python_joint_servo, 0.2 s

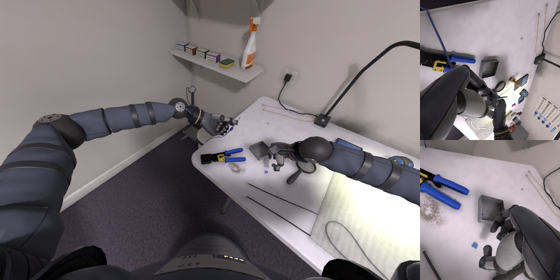R joints 56 69 -73 128 46 -66 63, 448 -241 812, -11 6 -99, 99 5 -11, 15, tips 17 24 106, 17 65 108, 6 43 74, -10 40 66, -21 39 59. L joints 80 33 -93 92 -56 32 -72, 543 -76 944, -14 -99 8, -31 12 94, 0, tips 16 -41 124, 17 -53 126, 6 -45 62, -10 -43 56, -22 -42 51. Torso joints 616. Base. Head 2 50. Camera 127 3 1323, 65 3 -76, 4 -100 0
right.servo_j([0.977, 1.201, -1.269, 2.234, 0.810, -1.156, 1.096])
right.gripper.move(0.015)
right.move_thumb(0.017, 0.024, 0.106)
right.move_index(0.017, 0.065, 0.108)
right.move_middle(0.006, 0.043, 0.074)
right.move_ring(-0.010, 0.040, 0.066)
right.move_little(-0.021, 0.039, 0.059)
left.servo_j([1.400, 0.573, -1.616, 1.611, -0.981, 0.566, -1.260])
left.gripper.move(0.000)
left.move_thumb(0.016, -0.041, 0.124)
left.move_index(0.017, -0.053, 0.126)
left.move_middle(0.006, -0.045, 0.062)
left.move_ring(-0.010, -0.043, 0.056)
left.move_little(-0.022, -0.042, 0.051)
torso.move(0.616)
base.move(0.000, 0.000, 0.000)
head.move(0.041, 0.865)

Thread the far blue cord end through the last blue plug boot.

right.servo_j([0.871, 1.207, -1.316, 2.279, 0.528, -1.116, 1.193])
right.gripper.move(0.012)
right.move_thumb(0.018, 0.028, 0.106)
right.move_ring(-0.010, 0.040, 0.065)
left.servo_j([1.318, 0.600, -1.565, 1.636, -0.915, 0.506, -1.244])
left.gripper.move(0.001)
left.move_thumb(0.019, -0.052, 0.120)
left.move_index(0.018, -0.041, 0.121)
left.move_middle(0.006, -0.045, 0.063)
left.move_ring(-0.011, -0.042, 0.056)
left.move_little(-0.021, -0.042, 0.051)
